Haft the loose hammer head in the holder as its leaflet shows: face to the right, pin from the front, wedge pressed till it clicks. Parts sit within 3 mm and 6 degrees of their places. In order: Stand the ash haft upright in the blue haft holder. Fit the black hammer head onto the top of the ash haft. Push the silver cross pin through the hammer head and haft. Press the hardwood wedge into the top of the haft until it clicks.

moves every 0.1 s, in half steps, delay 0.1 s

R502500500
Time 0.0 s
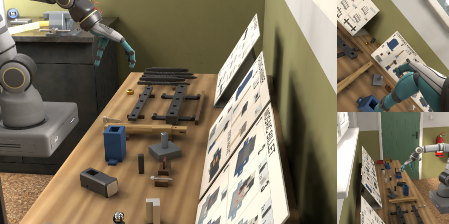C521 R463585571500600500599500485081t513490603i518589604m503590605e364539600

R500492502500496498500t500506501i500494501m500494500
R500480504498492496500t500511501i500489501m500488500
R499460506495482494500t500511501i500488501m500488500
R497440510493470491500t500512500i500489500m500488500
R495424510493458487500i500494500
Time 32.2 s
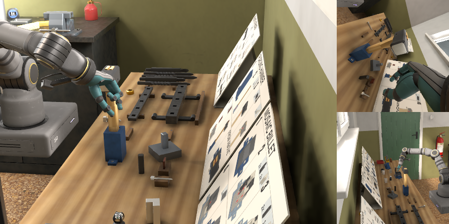C521 R468602519542590490542490590014t512521604i513558606m505536563e384560555

R538630493488462479500
R538626499490468483500
R536610503493476487500
R536594503495484490500
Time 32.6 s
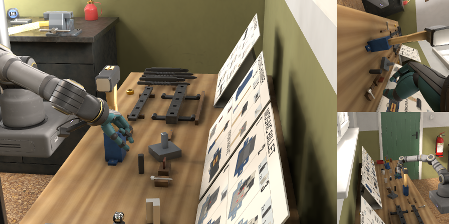C521 R475624518554584496520492598014t512521605i513558606m505536563e389575546

R532570501497490494500e533542491
R528552500
R522534500
R516522501
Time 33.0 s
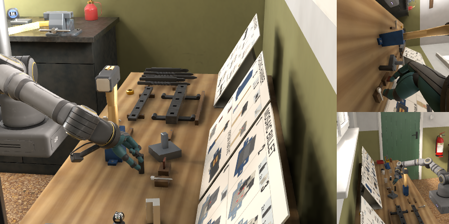C521 R481636518558582498514493599014t512521605i513558606m505536563e394583543

R510512501
R506506499
hold
hold
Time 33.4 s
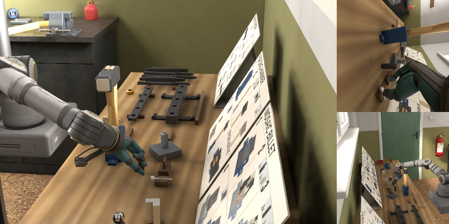C521 R482639518557582498514493599014t512521605i513558606m505536563e397585543

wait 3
R504502502
R508508501
R512516501
R516522503
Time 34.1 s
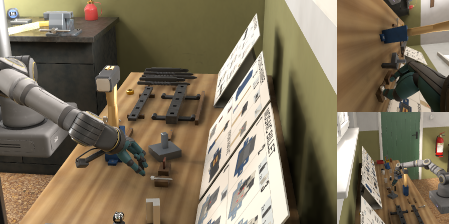C521 R483640518557582498514493599014t512521605i513558606m505536563e397586543

R520524502498502500500
R520524502
R516520501
R512516499t500504500i500496500
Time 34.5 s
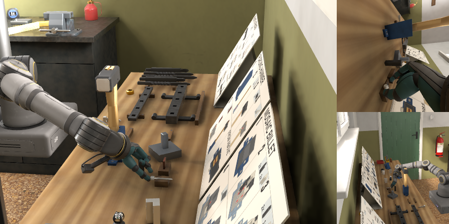C521 R486644519557582497515493599014t512521605i513558606m505536563e400589543

R510510499t500506500i500494500
R506508499i500494500
Rt500505500i500493500
Rt500505500i501494500
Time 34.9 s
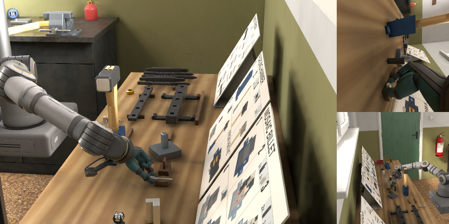C521 R488646518557582497515493599006t513526605i513552606m505536563e402591543

Ri501493500
Rt500501500i500496499
Rt501506498i502492497m500500499
Rt501511496i502487495m500500497
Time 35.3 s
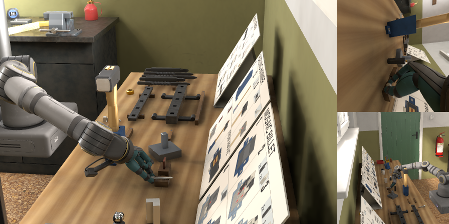C521 R488646518557582497515494599003t512527605i513549607m505536563e402591543

Rt502515495i503485494
Ri502486494m500500497
R500496500i503485494m500500497
R500494500i502485494
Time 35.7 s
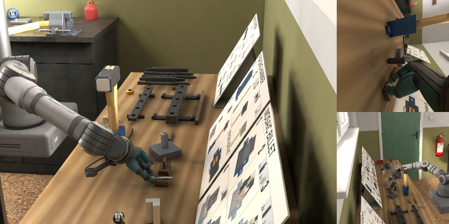C521 R488646518557582497515494599001t513529604i514548606m505537559e402591543

R498486500m500500497
R496480502
R494472503
R492468503m500500498
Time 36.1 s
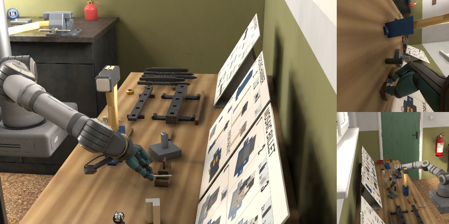C521 R487643518557582497515494599001t513528605i514548606m505537556e401590543

R492468501
R494474501
Rm500501498
hold
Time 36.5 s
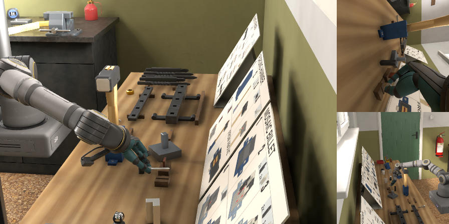C521 R486639519557582497515494599001t513528605i514548606m505537554e399587544

hold
hold
Re506490503
Re513480509
Rt503515495i502486495e519472512
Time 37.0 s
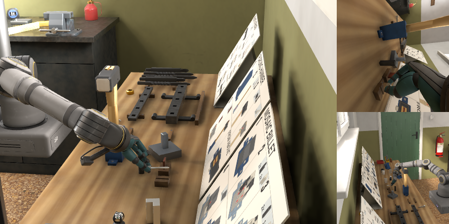C521 R486638519557582497515494599002t513528605i514548606m505538553e399586544

Re523472514
Re525472516
R498496502
R492492503
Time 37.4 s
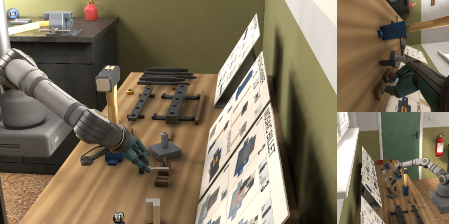C521 R486638519557582497515493599002t513529605i515548606m505538553e403581546

R482484506
R469476511
R455468518498502498500e438460501
R444462525496502498500e418454505
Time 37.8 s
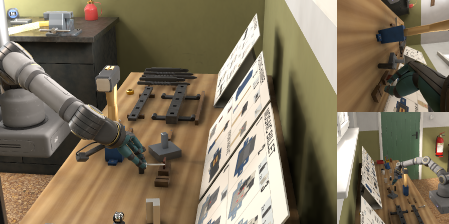C521 R482636520557582497515494599002t513529605i515548606m505538553e401577547

R436456532496502498500e409452512
R431454538494502499500e416442525
R430454544494502499500e421434541
R426454549494502499500e426428555
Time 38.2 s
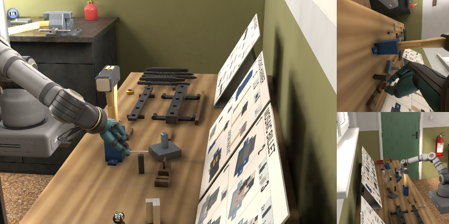C521 R471628525559581493517497599002t513529605i515548606m505538553e386568549

R424452553494502501500t504515495
R424450555494504503500
R429448556494504503500
R432448554494504503500
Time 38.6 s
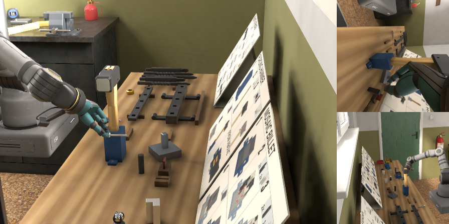C521 R458620534558580488519501598002t515529605i515548606m505538553e374556560

R436448554494504505500e479438602
R442448551494504505500e493440607
R448448553497502506500e505446610
R454448550497502506500e505460604
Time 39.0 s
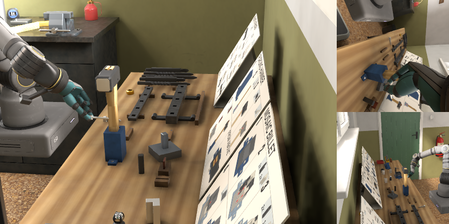C521 R447611542556581482522506597002t516529605i515548606m505538553e369544577

R460448552497502506500e485478588
R464446551496502504500e454498568
R472442553496500504500
R480438552494500503500
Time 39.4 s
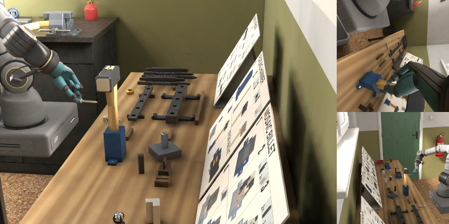C521 R440602551553582479524509597002t516529605i515548606m505538553e366540593

R492442549t501514495i501485494
R503450540496498500500
R512466525e494500519
R517480511
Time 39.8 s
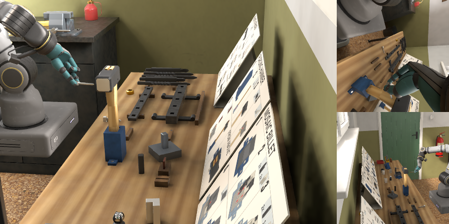C521 R438593559552582477523512596002t516529605i515548606m505538553e356542599

R516492503500500500500
R512496499
R508498499
hold
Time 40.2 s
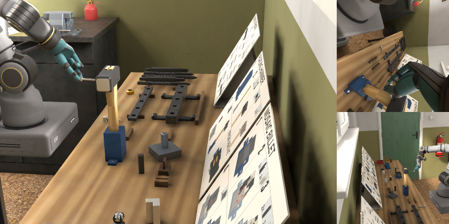C521 R440591560552582477523513596002t516529605i515548606m505538553e358542600

hold
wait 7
R504502500t500514495
hold
hold
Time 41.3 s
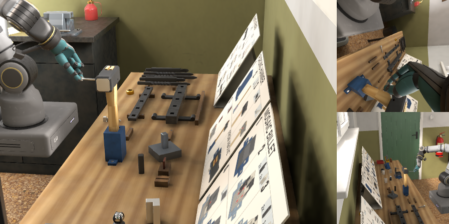C521 R441591560552582477523513596001t515529605i515548606m505538553e358542600

R502500498
hold
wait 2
R504498498500498500500
R506498497502494500500
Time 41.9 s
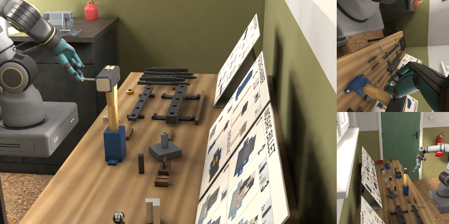C521 R441591560552582477523513596001t515529605i515548606m505538553e358541600

R508498495502490500500
R510498495502488500500
R511498493502488500500
R514498495502490500500
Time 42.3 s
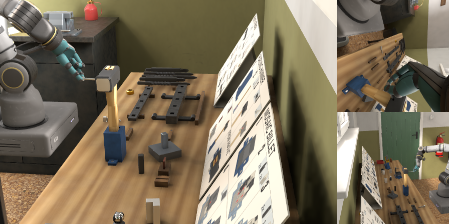C521 R442591559554582480519512598001t515529605i515548606m505538553e360541599

R514500495
R514500497
R514500497
R516500497
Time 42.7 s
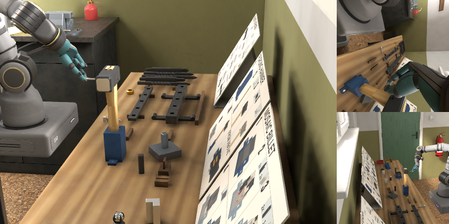C521 R444591559554582483514511598001t515529605i515548606m505538553e364539597

R516500497
R516500497
R516500499
R516500499
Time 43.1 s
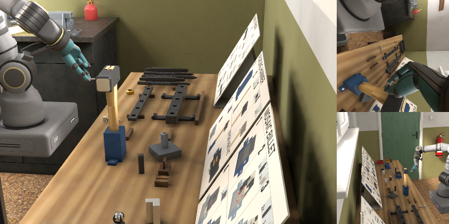C521 R446591558554582483514511598001t515529605i515548606m505538553e367539597

R516500497
R516500497
R516500497
R516500497
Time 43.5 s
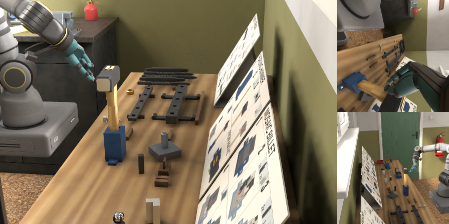C521 R449591558554582483514511598001t515529605i515548606m505538553e369538597

R514500497
R516500497
R516500499
R516500499
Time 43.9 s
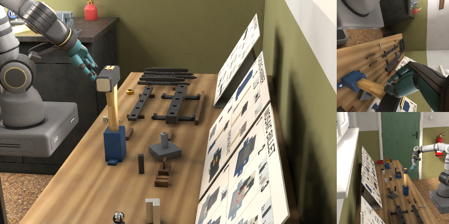C521 R451591558554582483514511598001t515529605i515548606m505538553e372538596

R514500497
R514500497
R516500497
R516500497
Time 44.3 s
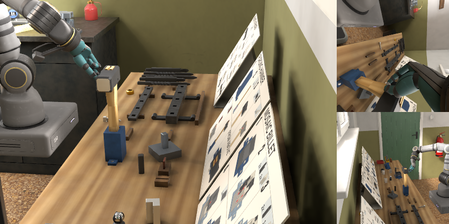C521 R453591557554582483514511598001t515529605i515548606m505538553e375537596

R514500497
R510500499
R506500499
hold
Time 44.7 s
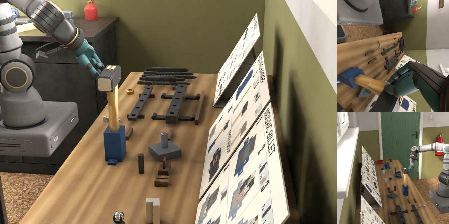C521 R455591557554582483514511598001t515529605i515548606m505538553e378537597

hold
Rt500507498i500492497
Rt499500500i500499500
Rt500499500i500501500
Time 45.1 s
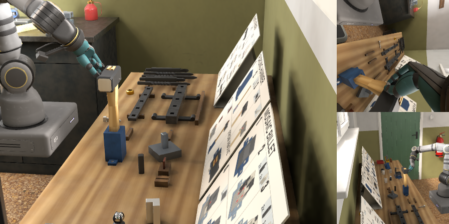C521 R455591557554582483514511598002t515529605i515548606m505538553e378537597

Rt500498500i500502500
R502502500t500498500i500502500
R498502500t500497500i500503500
R490500501498500498500t498491499i499511499m500499503
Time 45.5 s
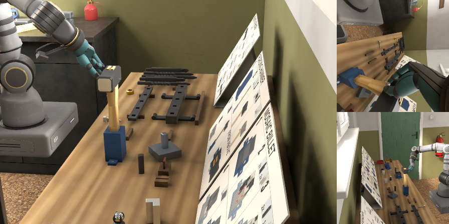C521 R455591557554582483514511598005t516526605i515550606m505538553e378537597

R480500500494500495500t497488499i498514498m500499506
R470498499481498488500t498493500i498509499m500498506
R464496497470494482500t499498500i499503500m500500505
R468496499466494481500i499499500m500500504
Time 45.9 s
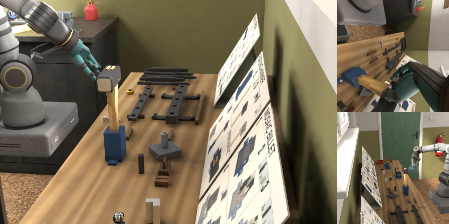C521 R452591557558578478514516598020t513517604i513562605m505536559e371538596

R476496498470494482500
R488498497481496490500
hold
Rt499500500
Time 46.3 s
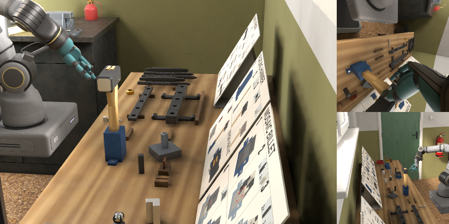C521 R448590556566568469513530594018t513518604i513561605m505536562e358542598

R502500500500500500500
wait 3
Rt500497501i500504501m500500504
Rt500489502i500513502m499502517
Rt500479501i503520501m498519536
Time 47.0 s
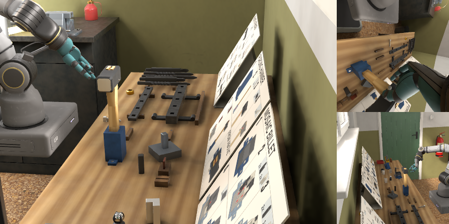C521 R448590556566568468514531594019t513517604i513562605m505536563e357542598

Rt500476498i503520499m497547538
Rt500482497i502514498m499546526
Ri503509498m500535509
Rm501517500
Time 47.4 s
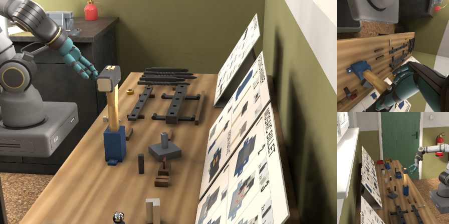C521 R448590556566568468513531594072t512494604i515584606m503573605e357542598

hold
hold
R501490492506504499500t500507501i500497501m500498500
R500480482512510497500t500513501i500492501m500491500
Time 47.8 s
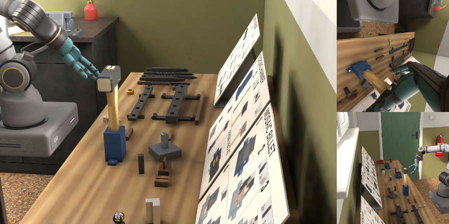C521 R448590556566568468513531594081t512490603i518589604m504589605e357542598

R503462466522520496500t500515501i500488501m500488500
R504450451532528495500t500513500i500489500m500488500
R509444441540532495500t500512500i500490500m500488500
R513448439542534494500t500514500i500490500m500488500
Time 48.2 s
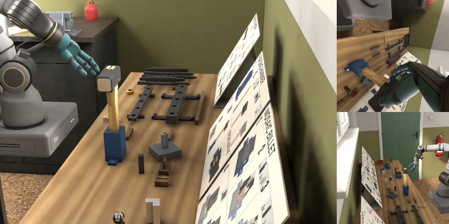C521 R448585552564570470523520595060t513505605i518577606m504578605e360541597

R515460442540530497500t500515500i500489500m500488500
R516474452534526497500t500512500i500489500m500488500
R515484463528520500500t500503500i500488500m500488500
R515490469522518500500t500503500i500494500m500495500e541496486
